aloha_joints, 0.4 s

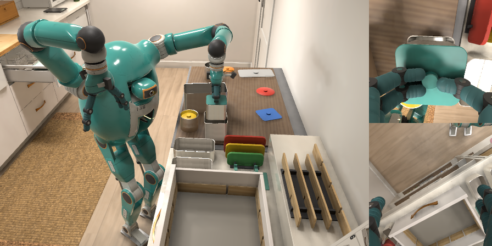R joints 2 146 9 81 -34 93 93, 385 -420 1239, 0 0 -100, 0 100 0, 126, tips 0 -75 146, 12 74 147, -12 74 147. L joints 105 56 -72 101 -77 95 10, 454 124 1062, 1 1 -100, 53 -85 0, 13, tips 0 16 129, 12 -15 131, -12 -13 131. Torso joints 473. Base. Camera 1060 -914 1731, -50 67 -55, 81 59 -3
[1.829, 0.982, -1.251, 1.758, -1.336, 1.652, 0.173, 0.10, 0.000, 0.016, 0.129, 0.012, -0.015, 0.131, -0.012, -0.013, 0.131, 0.029, 2.555, 0.156, 1.412, -0.601, 1.627, 1.618, 1.00, 0.000, -0.075, 0.146, 0.012, 0.074, 0.147, -0.012, 0.074, 0.147, 0.473, 0.000, 0.000, 0.000]

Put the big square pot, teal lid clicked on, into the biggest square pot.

[1.755, 0.972, -1.281, 1.796, -1.409, 1.584, 0.190, 0.00, 0.000, 0.002, 0.121, 0.012, -0.001, 0.122, -0.012, 0.000, 0.123, 0.029, 2.554, 0.155, 1.412, -0.601, 1.627, 1.618, 1.00, 0.000, -0.075, 0.146, 0.012, 0.074, 0.147, -0.012, 0.074, 0.147, 0.473, 0.000, 0.000, 0.000]
